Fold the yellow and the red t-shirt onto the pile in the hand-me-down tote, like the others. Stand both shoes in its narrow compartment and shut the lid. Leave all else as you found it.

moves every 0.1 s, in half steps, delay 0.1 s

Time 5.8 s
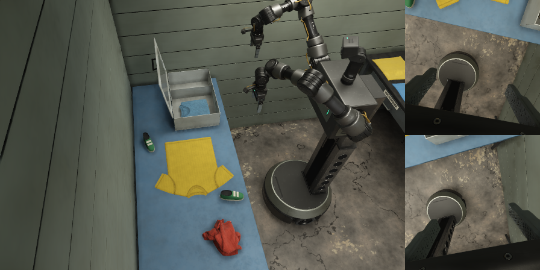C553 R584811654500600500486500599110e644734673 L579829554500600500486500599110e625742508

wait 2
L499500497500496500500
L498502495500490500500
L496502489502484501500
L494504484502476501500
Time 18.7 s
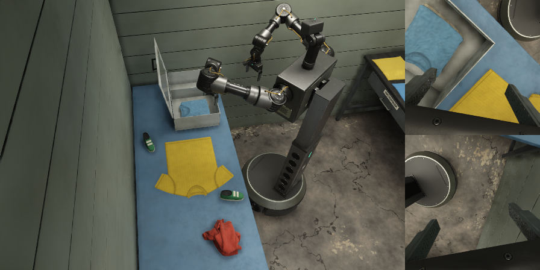C553 R587874664500600500437500578110e625773701 L512874604500600500562500422110e506780548

B519501563
L499500497 B521501570
B523501577
R498500499 B525501580
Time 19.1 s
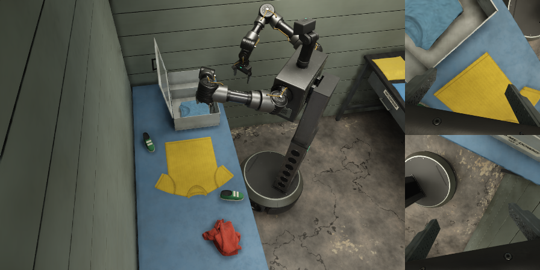C553 R565874655500600500424500565110e595773698 L502874582500600500575500434110e506780526

L501500498500498500500 B527502587
B528502591
B528502593
B529503594
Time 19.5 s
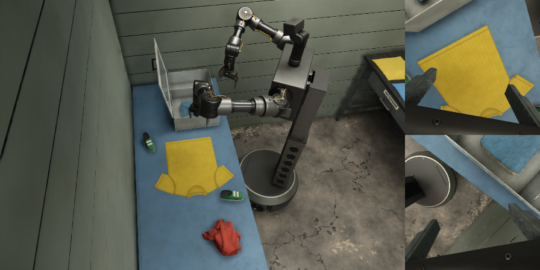C553 R538874638500600500411500546110e557773687 L494874552500600500589500455110e512780499

B528503592
R501498498 B528503591
B527503587
B526503584
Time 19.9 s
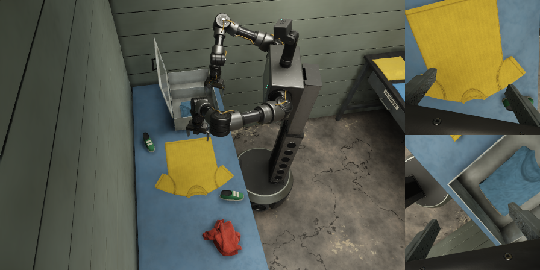C553 R516874613500600500402500522110e523773666 L495874519500600500598500478110e525780472

B525502578
R502500501 B523502572
B522502567
B519502560
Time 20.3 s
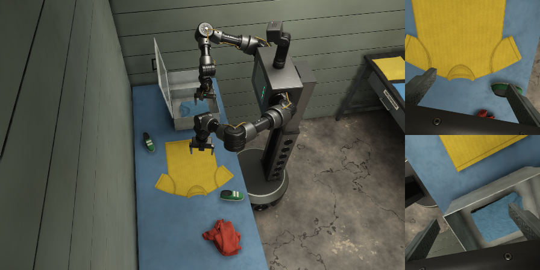C553 R503874589500600500400500501110e498773642 L502874493500600500600500499110e541780453

B516502550
R501498503 L499498502 B513501541
B511501532
B508501524
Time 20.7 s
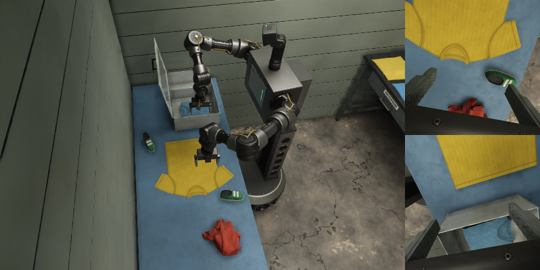C553 R497874574500600500401500489110e486773626 L508874478500600500599500512110e552780443

R500500504 L500500504500502500500 B505501515
L498500504
hold
hold
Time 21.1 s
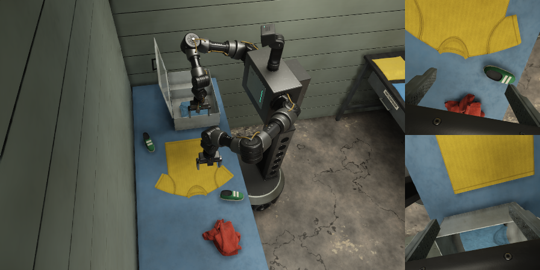C553 R496874571500600500401500486110e483773622 L509874475500600500599500514110e554780442

hold
hold
hold
R500510500500500500497 L500510500500500500497 B500500500
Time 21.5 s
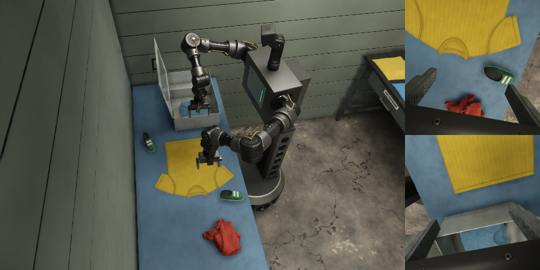C553 R496874571500600500401500486110e483773622 L509874475500600500599500514110e554780442

R500522500500500500491 L502522501500500500491
R502544501 L502544501
R500560500500500500491 L503562499500500500491
R500576500 L503576499
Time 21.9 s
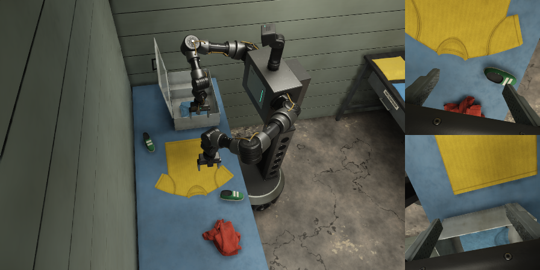C553 R496881571500600500401500486092e482779621 L510881475500600500599500514092e553785442

R499584497500500500492 L503584499500498500492
R503588499500498500500e495566478 L503586499
R502588501500498500492 L503588499500498500492
R502586501 L504586500e487554509
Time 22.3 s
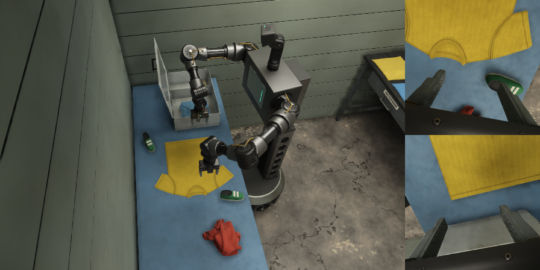C553 R496898571501600500401501485076e481792617 L510898475500600500599500515076e550797442

R500588500499500502492 L504588500500500500492
R501588498 L503588499499500502500
R500588500499500502491e504586502 L503588497499498502491
R500586500e507586503 L505586498
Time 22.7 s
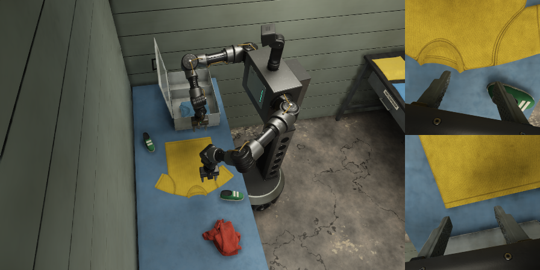C553 R496916570500600500401500485059e481808615 L511916475500600500599500515059e548809445

R502584501500500500494 L504584500500500500494
R503578499 L504578502e503564512
R500570500500500500497e514572504 L503570499500500500497e508562510
R500554500e512558508 L503554499
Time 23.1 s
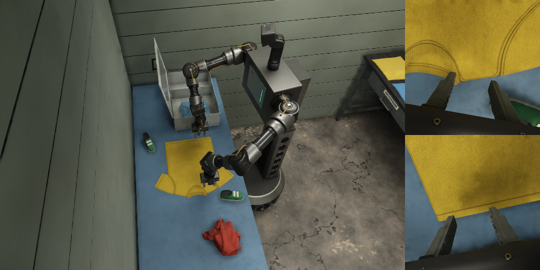C553 R497932570500600501401500485050e483822615 L512932474501600500599499515050e548821448

R502536501e509538504 L500536500
R500516500e504514500 L499516502
hold
hold
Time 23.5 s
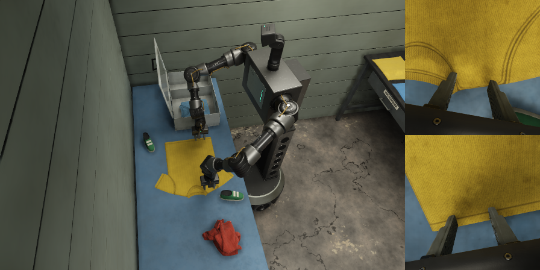C553 R496937570500600501401500485050e485828615 L511937475500600500599500515050e548825449

hold
hold
R500500500
R500502500 L502502501
R502506501 L502504501
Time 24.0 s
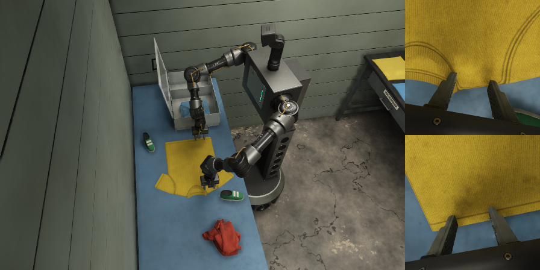C553 R496937570500600500401500485050e485828615 L512937475500600500599500515050e548825449

R502506501 L500506500
R500506500 L500506500
R500504500 L500506500
R500506500 L500506500
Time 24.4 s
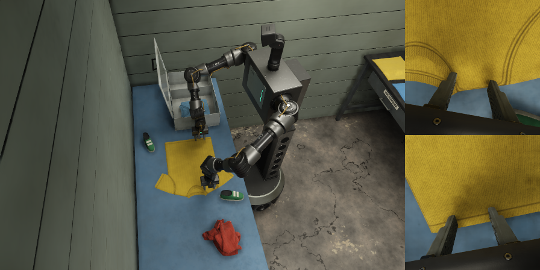C553 R497938570500600500401500485050e485829615 L512938474500600500599500515050e548826449

R500506500 L500504500
R500506500 L500504500
R500504500 L500504500
R500504500 L500506500
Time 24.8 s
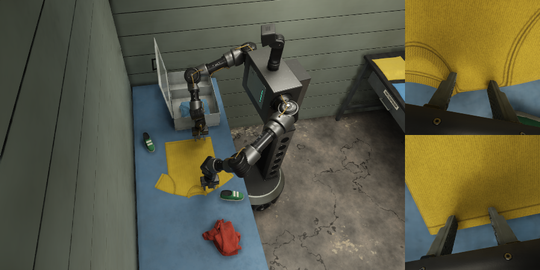C553 R497939570500600500401500485050e485829615 L512939474500600500599500515050e548827450

R500506500 L500506500
hold
L502502501
hold
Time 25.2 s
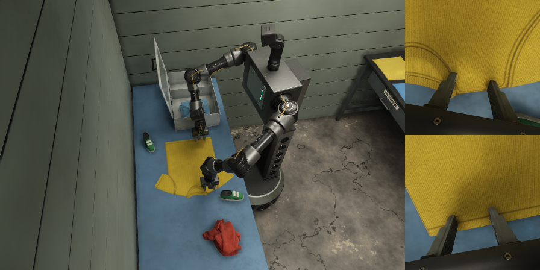C553 R497940570500600500401500485050e486830615 L512940474500600500599500515050e548827450

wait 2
R500502500 L500500500
R500504500 L500502500
R502506501 L500506500
L500506500
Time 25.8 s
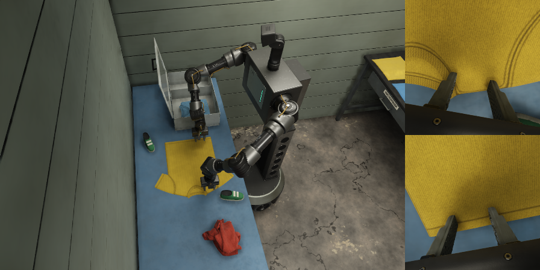C553 R497941570500600500401500485050e486830615 L512940474500600500599500515050e548828450

R500506500 L500506500
hold
hold
hold
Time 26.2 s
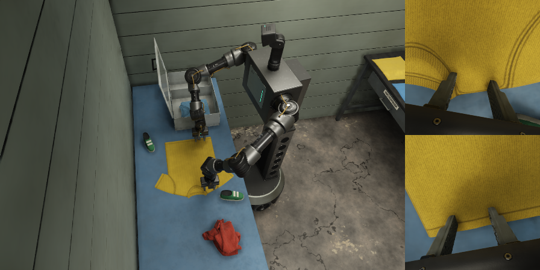C553 R497941570500600500401500485050e486831615 L512941474500600500599500515050e548828450

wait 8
R500504500500498500493 L500504500500500500493
R500506500
L500506500
hold
hold
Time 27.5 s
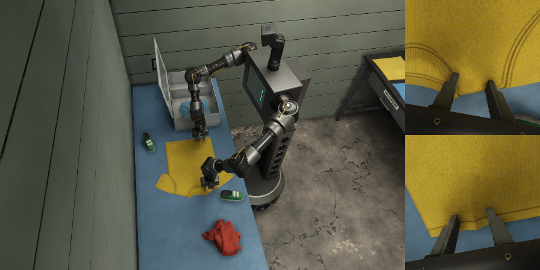C553 R497941570500600500401500484043e486831615 L512941474500600500599501515043e548828450

R499504502
R499506502500500500495 L502506501501500498495
hold
hold
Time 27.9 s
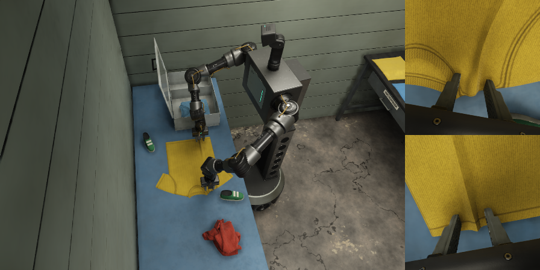C553 R497941570500600500401500484038e486831615 L512941474500600500599500515038e548828450

hold
R500504500500502500496 L500504500500500500496
R500506500 L500506500
hold
hold
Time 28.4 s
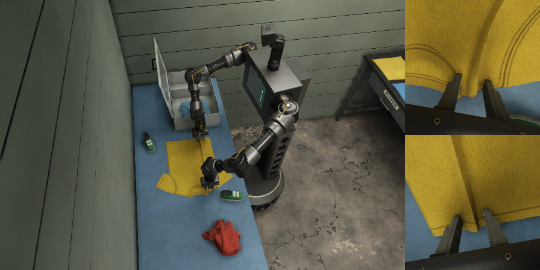C553 R497941570500600500401500485034e486831615 L512941474499600500599501515034e548828450

R500506500500500500494 L502506501501500498494
hold
hold
hold
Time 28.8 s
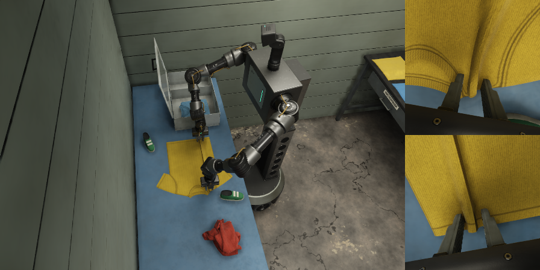C553 R497941570500600500401500485029e486831615 L512941475500600500599500515029e548828450

R499506502500500500494 L500506500500500500495
hold
hold
hold
R499506502501500498496 L503506499501500498495
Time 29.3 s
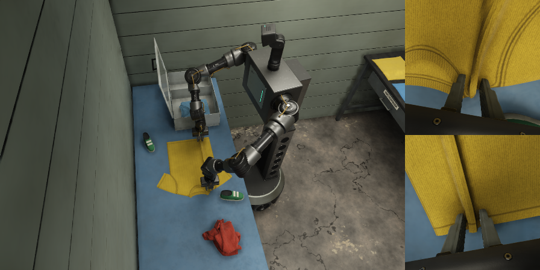C553 R497941570500600500401500485023e486831615 L511941475499600500599501515024e548828450

hold
hold
hold
R500506500500500500494 L500506500498498499494
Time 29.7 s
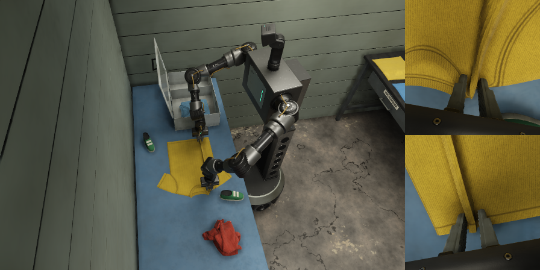C553 R497941570500600500401500485019e486831615 L512941475500600501599500515019e548828450

hold
L502506501500500500500
hold
R500506500500500500496 L501506498501500498497
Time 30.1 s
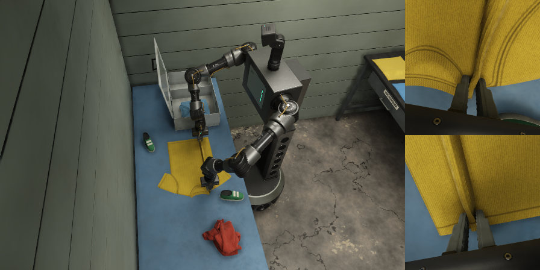C553 R497941570500600500401500485013e486831615 L512941475499600500599501516013e548828450

L500506500501500498497
hold
hold
R499506502500500500497 L501506498500500500496
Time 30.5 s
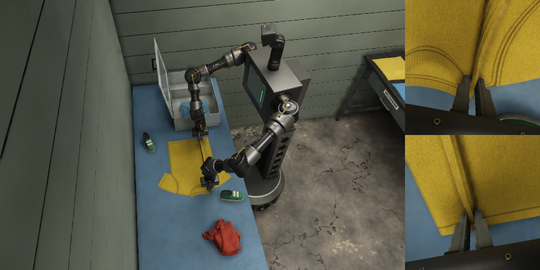C553 R497941570500600500401500485009e486831615 L512941475500600500599500516010e548828450

hold
R499506502500500500503 L503506499500500500503
hold
R499506502502500501495 L503506499498500499495
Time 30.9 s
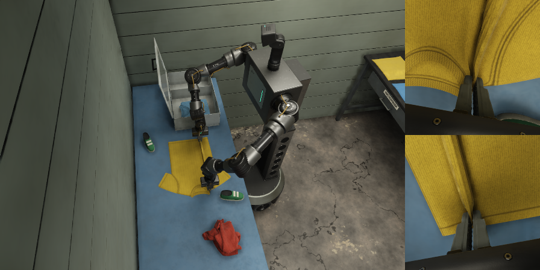C553 R497941570500600499401500485006e486831616 L512941475499600500599501515005e548828450

hold
hold
hold
hold
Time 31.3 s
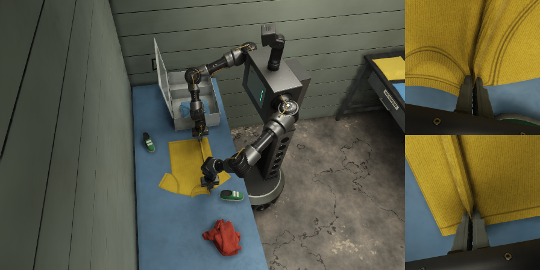C553 R497941570500600500401500485004e486831615 L512941475499600500599501515004e548828450

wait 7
R497500501 L498502499
R495492502 L496494498
R491482500 L495482497
R487468500 L492468498
R485456500 L490456498
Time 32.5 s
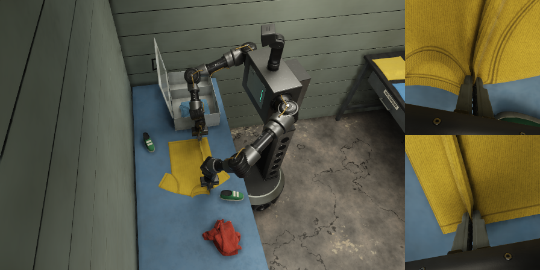C553 R495938570500600500401500485004e485828616 L511939474500600500599500515004e548826449

R483446499 L488448497501500498500
R486442498501500498500 L486442496
R487440499 L484438497
R492436498501502498500e488448508 L484436497500502500500
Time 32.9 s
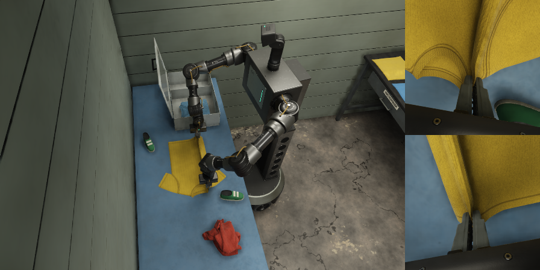C553 R492928570500600500401500485004e482820618 L508928474500600500599500515004e548818447

R497436501500504500500e489448510 L486436496500504500500
R504436500500508500500e491450505 L485434493500508500500
R512436499500510500500 L481434493500510500500
R514436498501510498500 L481436493501510498500e493448501
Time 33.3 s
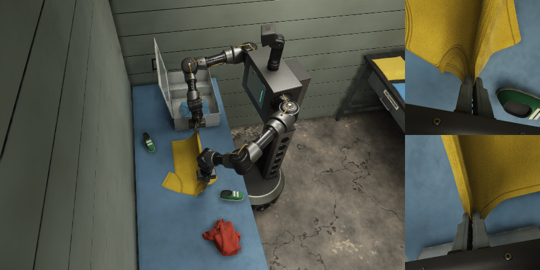C553 R492915570500600500401500488004e480810619 L505915473500600500599500512004e548810446

R517436497501510498500 L481436493501510498500e495448502
R520436496500512500500 L481436493500512500500
R524436496500512500500 L482436492498512499500
R527436495500512500500 L484436492498510499500
